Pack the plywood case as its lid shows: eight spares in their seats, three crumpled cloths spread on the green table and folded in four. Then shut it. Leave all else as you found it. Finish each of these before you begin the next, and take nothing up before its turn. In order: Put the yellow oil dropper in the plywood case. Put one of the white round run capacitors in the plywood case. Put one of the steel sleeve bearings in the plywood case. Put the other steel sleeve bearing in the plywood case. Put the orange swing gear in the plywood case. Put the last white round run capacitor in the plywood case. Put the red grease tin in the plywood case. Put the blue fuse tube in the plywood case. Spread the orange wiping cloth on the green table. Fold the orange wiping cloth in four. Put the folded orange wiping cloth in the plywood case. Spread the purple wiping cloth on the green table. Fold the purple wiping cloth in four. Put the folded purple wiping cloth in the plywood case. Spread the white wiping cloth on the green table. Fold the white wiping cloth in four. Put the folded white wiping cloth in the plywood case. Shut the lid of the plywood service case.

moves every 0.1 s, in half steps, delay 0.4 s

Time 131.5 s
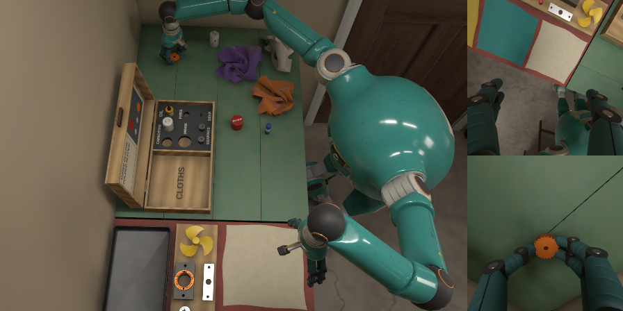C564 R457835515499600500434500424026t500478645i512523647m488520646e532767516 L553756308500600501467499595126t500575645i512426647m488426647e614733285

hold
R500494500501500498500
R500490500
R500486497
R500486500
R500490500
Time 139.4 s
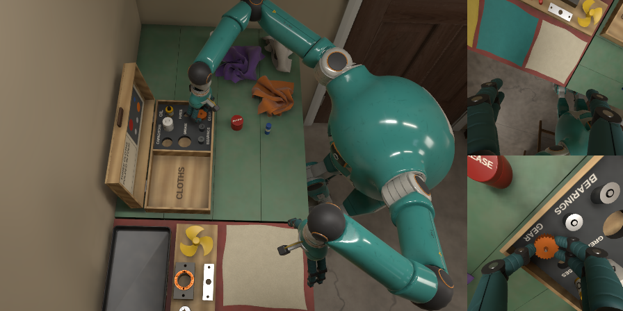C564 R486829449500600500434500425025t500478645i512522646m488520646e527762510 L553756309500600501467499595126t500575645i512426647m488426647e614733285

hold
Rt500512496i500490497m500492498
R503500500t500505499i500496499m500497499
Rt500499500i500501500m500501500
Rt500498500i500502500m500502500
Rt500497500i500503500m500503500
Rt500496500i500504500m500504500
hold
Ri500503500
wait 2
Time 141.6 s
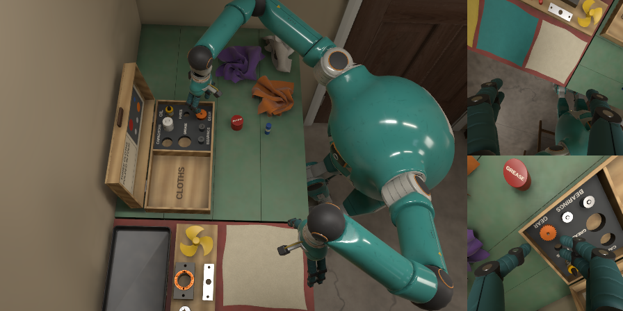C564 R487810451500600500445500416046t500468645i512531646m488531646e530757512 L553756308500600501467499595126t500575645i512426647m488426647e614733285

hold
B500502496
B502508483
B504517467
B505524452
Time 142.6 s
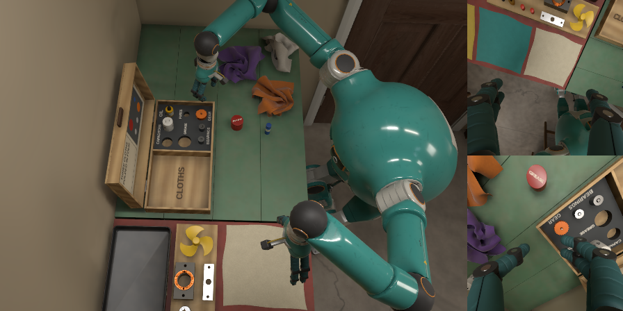C564 R494805461500600500438500422048t500467645i512532646m488532646e545756515 L541756310500600501480499598126t500575645i512426647m488426647e598733279

hold
hold
hold
hold
hold
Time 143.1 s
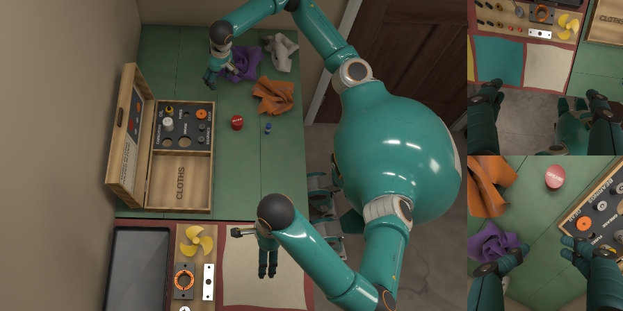C564 R502805469500600500428500430048t500467645i512532646m488532646e559756516 L529756314501600501493499600126t500575645i512426647m488426647e582733275

hold
hold
R498500520
R497500542
R497498564
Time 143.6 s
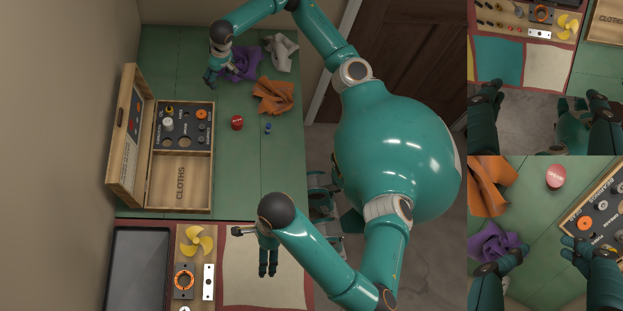C564 R502806469500600500428500430048t500467645i512532646m488532646e559756516 L529756314500600501492499600126t500575645i512426647m488426647e582733275

R494498574
R495500580
R495500580
R495498580
R494498581
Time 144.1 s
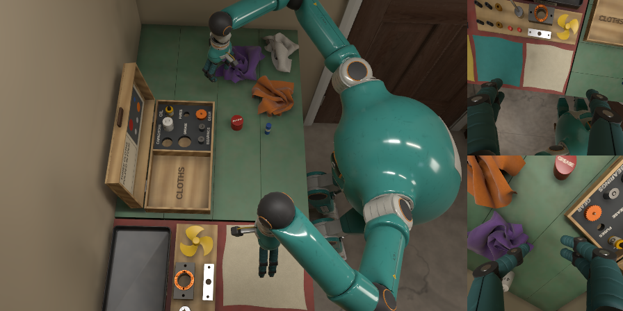C564 R501805481500600500428500430048t500467645i512532646m488532646e564757520 L529756314500600501492499600126t500575645i512426647m488426647e582733275

R494500581
R494500579
R494498579
R495498580
R495500580
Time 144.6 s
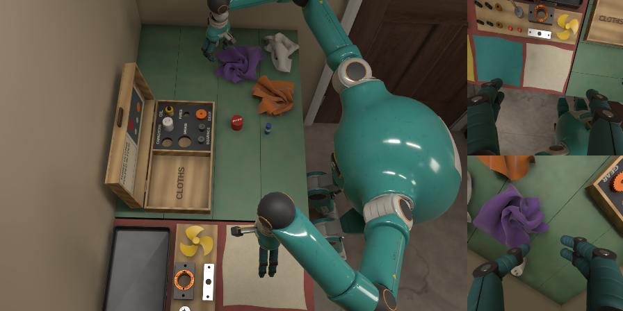C564 R499805502500600499429500430048t500467645i512532646m488532646e570757523 L529756314500600501492499600126t500575645i512426647m488426647e582733275

R494504579
R494520571e494500498
R493534561503500500500
R496538544
R498536528
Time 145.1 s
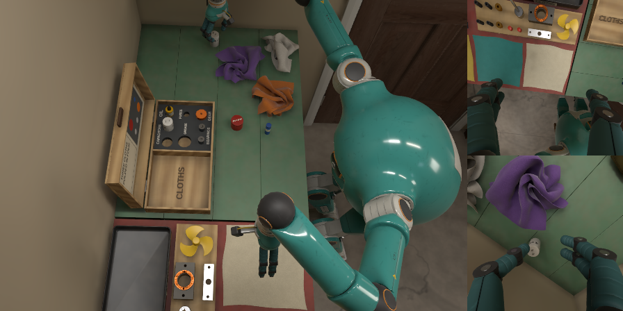C564 R497805524500600499428499430048t500467645i512532646m488532646e571758524 L529756314500600501492499600126t500575645i512426647m488426647e582733275

R498522513
hold
hold
hold
R499510502t500501500
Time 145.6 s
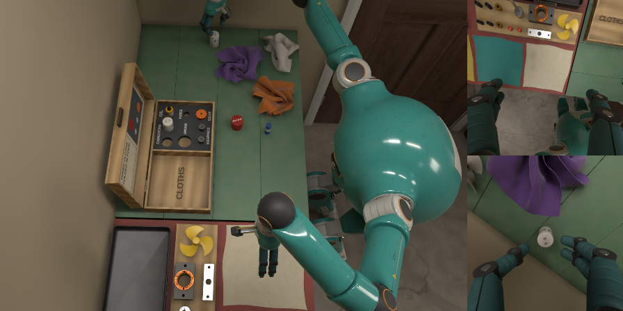C564 R496813534500600500428500430048t500467645i512532646m488532646e570760524 L529756314500600501492499600126t500575645i512426647m488426647e582733275

R498520503
R498530503t500504499i500497500m500497500
R498536503t500501500i500498500m500499500
R496540502t500505499i500496500m500496500
R497538500t500499500i500500501m500500501
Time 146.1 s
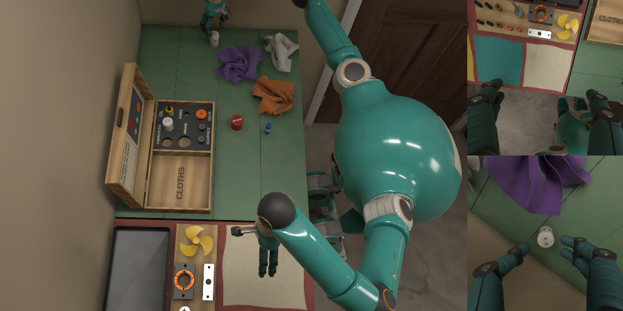C564 R496816534500600500428500430048t500467645i512532646m488532646e570760524 L529756314500600501492499600126t500575645i512426647m488426647e582733275

R500530500m500501500
R502520501t500498501i500501500m500501500
R500512500
R500504500
hold
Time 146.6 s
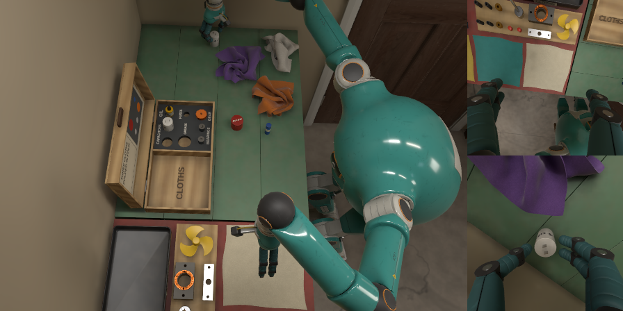C564 R495825535500600500428500430044t500470645i512530647m488530647e569763524 L529756314500600501492499600126t500575645i512426647m488426647e582733275

hold
Rt500505500i500495500m500495500
hold
Rt500506500m500495500
Rt500506500i500495500m500495500
Rt500506500i500495500m500495500
Rt500506500m500495500
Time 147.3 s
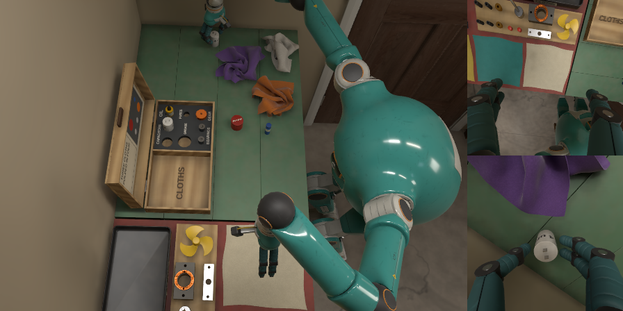C564 R495826535500600500428500430040t500471646i512528646m488529647e569763524 L529756314500600501492499600126t500575645i512426647m488426647e582733275

Rt500501500i500500501m500499500
Rt500508497i500495498m500494498
Rt500515494i500489496m500489496
Rt500520492i500485495m500484495
Rm500485495
Ri500485495m500484495
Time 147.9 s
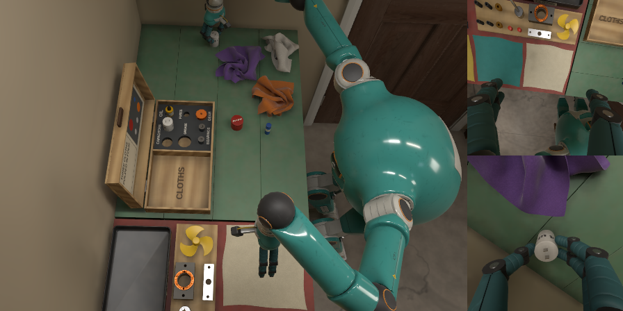C564 R495826535500600500428500430029t500477646i512524647m488524647e569763524 L529756314500600501492499600126t500575645i512426647m488426647e582733275

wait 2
R498478499
R500454497
R499430494
R500420490
R497424473
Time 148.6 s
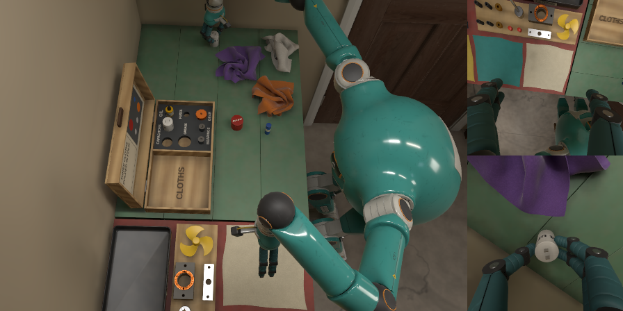C564 R495826535500600500428500430026t500479645i512522646m488522646e569763524 L529756314500600501492499600126t500575645i512426647m488426647e582733275

R492440453500498500500
R487464432e490486490
R486484419498496499500
R485494414498494499500
R485498414500494500500
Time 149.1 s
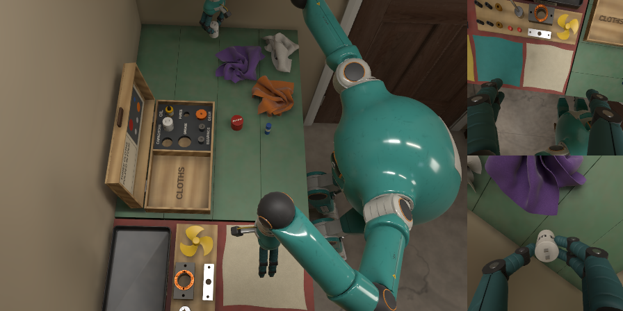C564 R495808531500600500429500430026t500479645i512522646m488522646e568759523 L529756314500600501492499600126t500575645i512426647m488426647e582733275

R485498414500496500500
R485498414500496500500
R485496414497494500500
R485496414497494500500e472494478
R485496414500496500500i500488496e468490473
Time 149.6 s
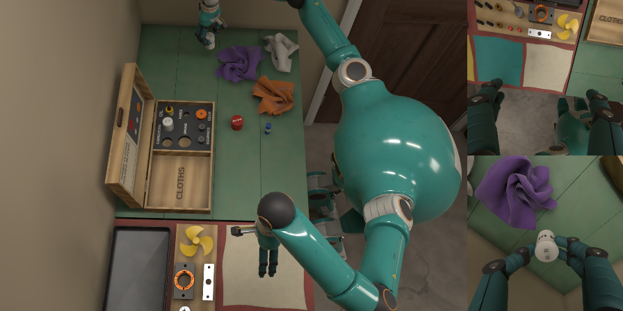C564 R491804509500600501432500427026t500479645i512522646m488522646e563758520 L529756314500600501492499600126t500575645i512426647m488426647e582733275

R485496414500496500500i500490497m500483494
R486496412498494499500
R485496414
R485496414499496502500
R487498415499494502500
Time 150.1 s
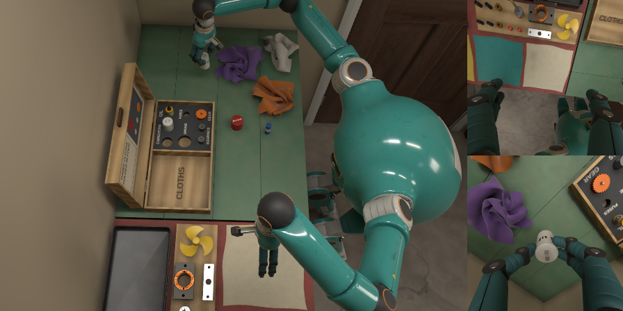C564 R488803486500600500435500424025t500479645i512518645m488523647e555757513 L529756314500600501492499600126t500575645i512426647m488426647e582733276

R488498413500494500500
R485496414500496500500e459492447
R479496415500496500500
R475498417499494502500
R464502423499494502500
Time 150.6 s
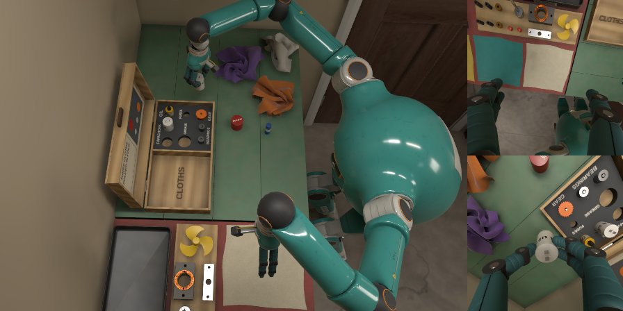C564 R484802463500600500439500421025t500479645i512519645m488523647e544757502 L529756314500600501492499600126t500575645i512426647m488426647e582733275

R451504431500494500500i500492498m500482494
R443504435500494500500
R442506437500494500500
R442506440500494500500
R443508443500492503500
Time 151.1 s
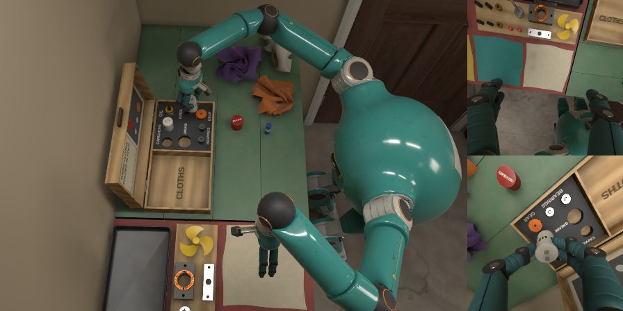C564 R477802441500600500442500418025t500479645i512519645m488523647e533757484 L529756314500600501493499600126t500575645i512426647m488426647e582733276

R451528451500494503500
R463548462502496501500
R478554479
R490546493
R497528500499500502500
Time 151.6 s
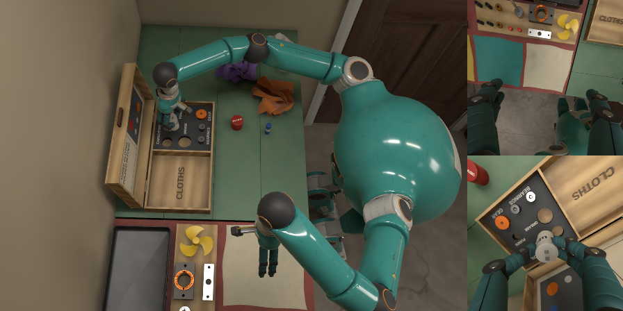C564 R461804425500600500448500415025t500479645i512519645m488523647e526760456 L529756314500600501492499600126t500575645i512426647m488426647e582733276

hold
hold
R500498500
hold
R499504502
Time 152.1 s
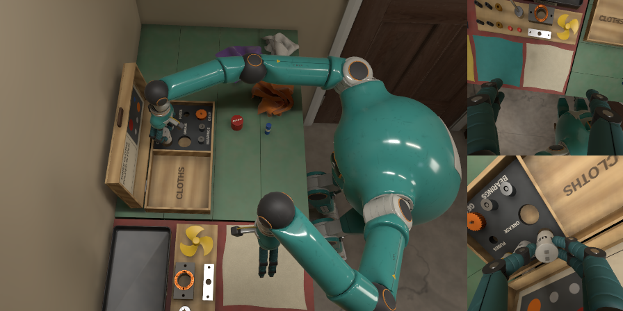C564 R457815421500600500449500414025t500479645i512519645m488523647e525766451 L529756314500600501493499600126t500575645i512426647m488426647e582733276

R499508502
R499510502
R500510503
R499512504
R499512502m500481493
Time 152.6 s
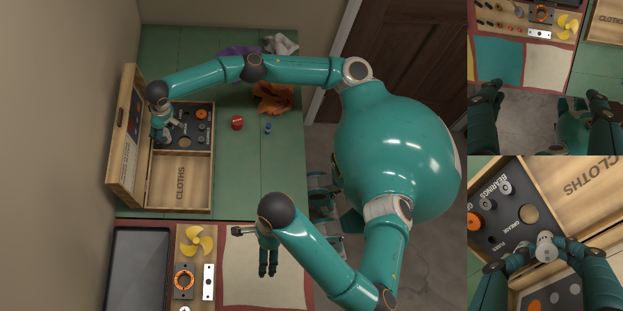C564 R457816421500600500449500414025t500479645i512519645m488523647e525766452 L529756314500600501492499600126t500575645i512426647m488426647e582733276

R500512500
R500510500e498496499
R499510502
R500510500
R502514501
